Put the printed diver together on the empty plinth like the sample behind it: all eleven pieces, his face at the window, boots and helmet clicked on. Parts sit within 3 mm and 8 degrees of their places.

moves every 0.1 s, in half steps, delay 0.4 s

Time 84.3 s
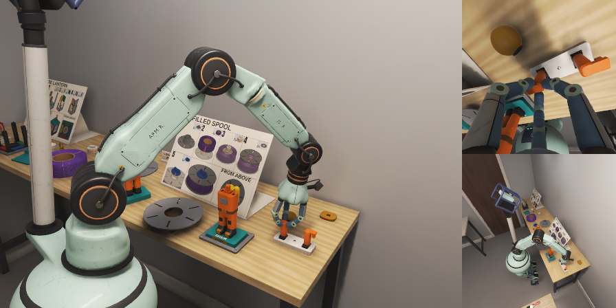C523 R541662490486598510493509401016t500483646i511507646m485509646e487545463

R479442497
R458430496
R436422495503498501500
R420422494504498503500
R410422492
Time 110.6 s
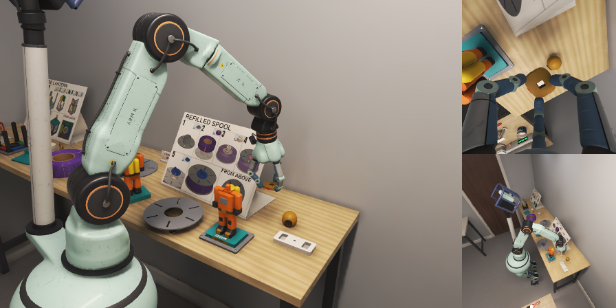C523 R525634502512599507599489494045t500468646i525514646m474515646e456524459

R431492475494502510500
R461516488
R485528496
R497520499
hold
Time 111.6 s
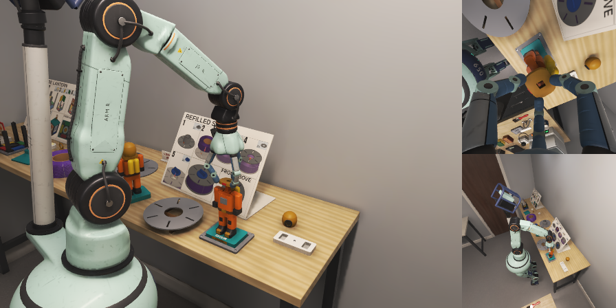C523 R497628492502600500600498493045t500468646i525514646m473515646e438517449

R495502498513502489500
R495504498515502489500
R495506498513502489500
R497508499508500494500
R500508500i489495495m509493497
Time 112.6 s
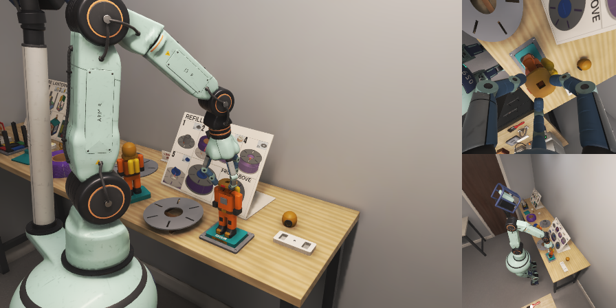C523 R497630492511599511599490491045t500468646i524515646m473515646e433516445

hold
R500500500
hold
R501498497503500501500i490493496
R501496497506500504500
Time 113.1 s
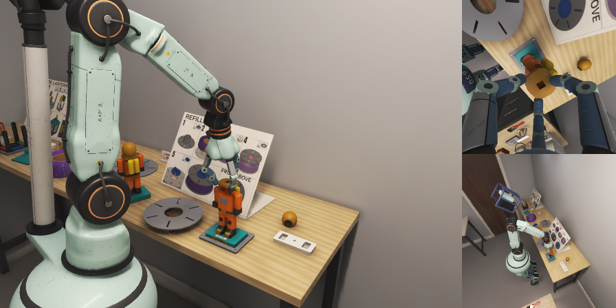C523 R497630492511599511599490491045t500468646i524515645m473515646e433516445

R502498499507500505500
R502504499504500505500
R502508499
R500510500
R500510500
R500510500
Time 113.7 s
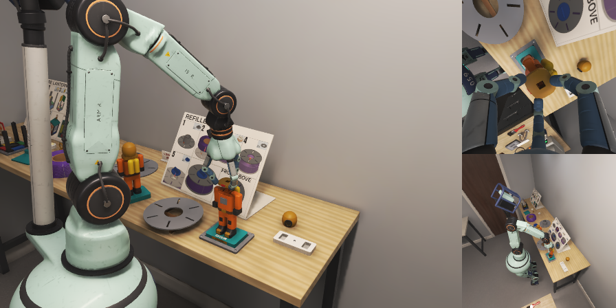C523 R497630492508599515599493491045t500468646i524515645m473515646e433516445

R500510500
R498512501
R498512501
R500510500t500508498m510495497
R500506500
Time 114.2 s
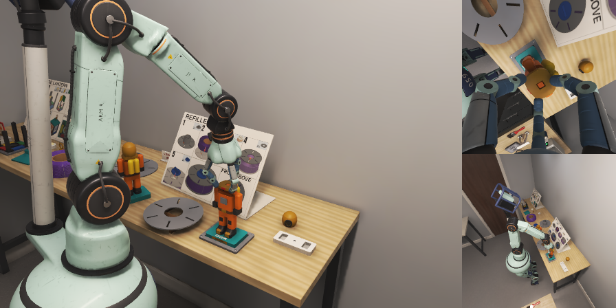C523 R497632492508599515599494491045t500468646i524515645m473515646e435516446

hold
hold
Rt500506499i492494497m508496498
Rt500502499i497498499m503498499
Rt500499500i501501500m499500500
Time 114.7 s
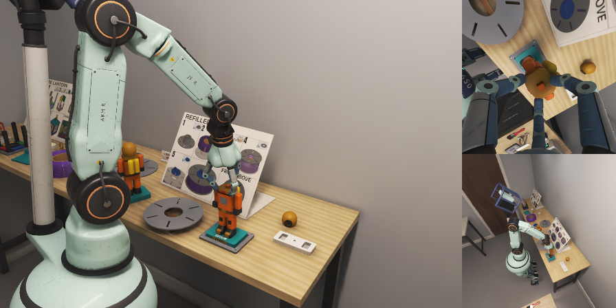C523 R497634492508599515599494491046t500467647i525515646m473515646e436516447

Rt500497500i503502500m497501500
Rt500496500i504502500m496502500
hold
Ri503502500
Ri503502500m499501500
Ri503501501m499501500
Ri503501501
R500496500
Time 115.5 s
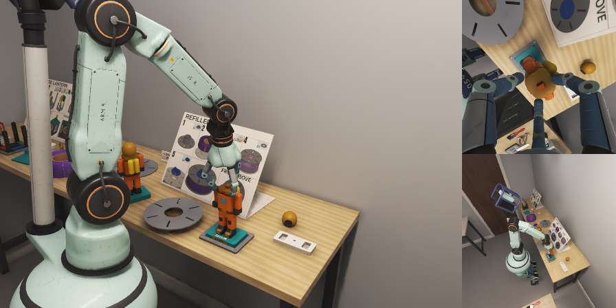C523 R497634492508599515599494491055t500463647i528517646m469517647e436516447

R500476500
R496454502500498500500
R482434513499494498500
R465422528501490497500
R444420545500486496500
R428424559498484496500
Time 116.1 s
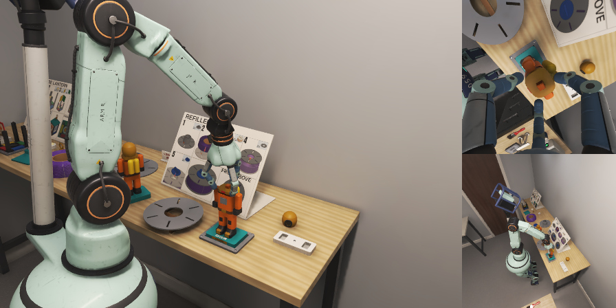C523 R497631492508599515599494491058t500463647i532518647m468518647e433516445

R417432568498482496500
R415442574500480496500
R413454582503480496500
R413466588501478497500
R414478594500476496500
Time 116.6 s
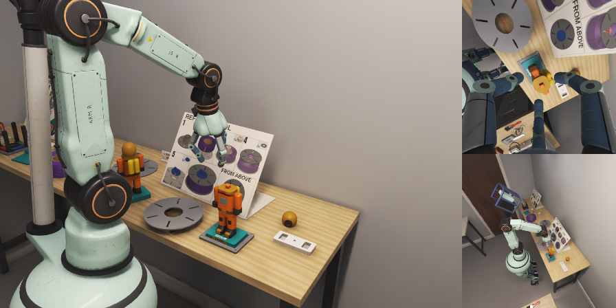C523 R483610503510598515599490503058t500463647i532518647m468518647e423515433

R417490600502476495500
R419500603503476496500
R421508604503476496500
R425516607502474495500
R426520609504474494500
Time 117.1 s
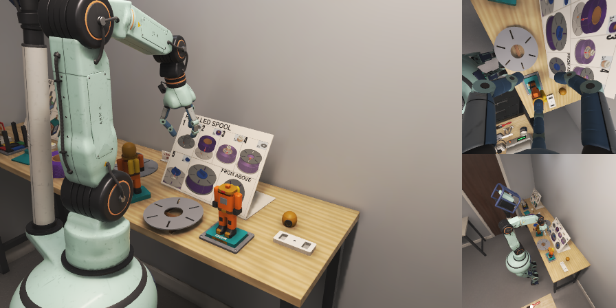C523 R460600526512598517596484523058t500463647i532518647m468518647e431515436

R427524608505474496500
R429524607505472496500
R429526607505472496500
R427528608505474496500
R424532601505474496500
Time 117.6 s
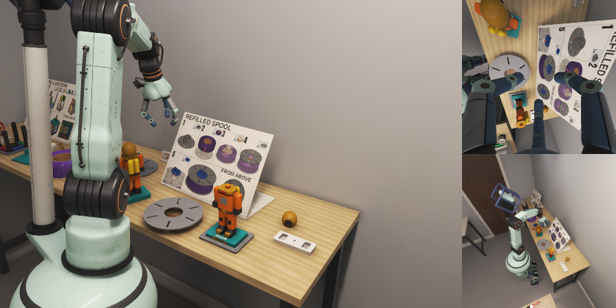C523 R438603556513597522586478546058t500463647i532518647m468518647e432518459

R418540592506474495500
R410550572506474495500
R403562548506474495500
R403572511505476496500
R407580476505476497500
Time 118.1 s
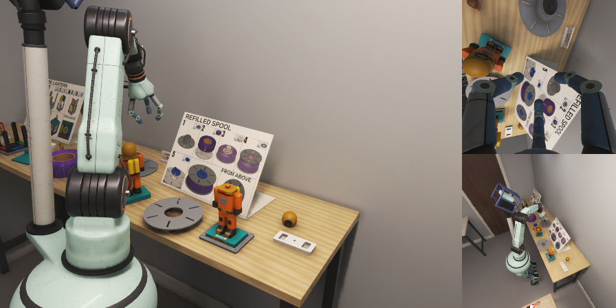C523 R419609581512596527573473563058t500463647i532519647m468518647e425528484

R417578447505476497500
R428576428505478497500
R435576420505480497500
R439578418504482498500
R445582427502484499500
